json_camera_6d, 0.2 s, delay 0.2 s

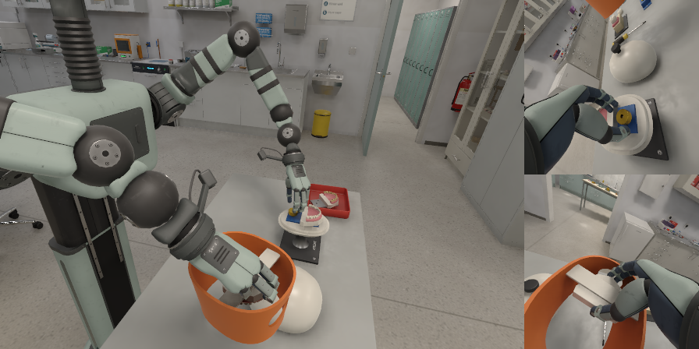R -16 163 429, 21 64 74, 82 30 -49, 54, tips 12 6 104, 20 74 105, 4 71 105, -8 37 47. L 91 87 809, -4 88 47, -33 -46 82, 37, tips 13 -14 104, 20 -64 105, 5 -64 106, -8 -34 55. Base. Camera 1448, 4 -88 -47
{"right": {"position": [-0.016, 0.163, 0.429], "rotation": [0.531, -0.708, 0.465, 0.822, 0.297, -0.486], "gripper": 0.054, "thumb": [0.012, 0.006, 0.104], "index": [0.020, 0.074, 0.105], "middle": [0.004, 0.071, 0.105], "ring": [-0.008, 0.037, 0.047]}, "left": {"position": [0.091, 0.087, 0.809], "rotation": [-0.943, 0.122, -0.309, -0.329, -0.461, 0.824], "gripper": 0.037, "thumb": [0.013, -0.014, 0.104], "index": [0.020, -0.064, 0.105], "middle": [0.005, -0.064, 0.106], "ring": [-0.008, -0.034, 0.055]}, "base": [0.000, 0.000, 0.000]}

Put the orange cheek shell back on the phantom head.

{"right": {"position": [-0.017, 0.163, 0.428], "rotation": [0.532, -0.708, 0.465, 0.822, 0.298, -0.486], "gripper": 0.039, "thumb": [0.015, 0.033, 0.100], "index": [0.018, 0.059, 0.104], "middle": [0.005, 0.058, 0.102], "ring": [-0.008, 0.037, 0.047]}, "left": {"position": [0.091, 0.088, 0.807], "rotation": [-0.376, 0.426, -0.823, -0.926, -0.215, 0.311], "gripper": 0.037, "thumb": [0.012, -0.014, 0.104], "index": [0.020, -0.064, 0.105], "middle": [0.005, -0.064, 0.106], "ring": [-0.008, -0.034, 0.055]}, "base": [0.000, 0.000, 0.000]}
